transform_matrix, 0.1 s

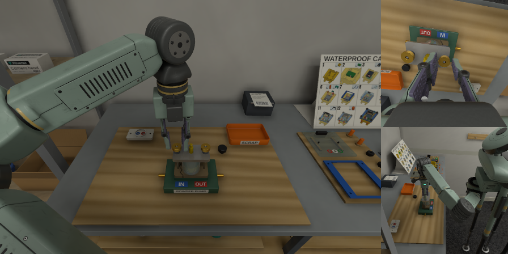R 586 37 1029, 0 0 -100, -13 99 0, 30. Base. Head 0 39. Camera 241 0 1357, 78 0 -63, 0 -100 0
matrix: -0.992 -0.128 -0.001 0.586 -0.128 0.992 0.003 0.037 0.001 0.003 -1.000 1.029; gripper: 0.030
base: 0.000 0.000 0.000
head: -0.001 0.681

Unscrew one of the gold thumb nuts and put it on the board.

matrix: -0.921 0.389 0.001 0.586 0.389 0.921 0.003 0.037 0.000 0.003 -1.000 1.030
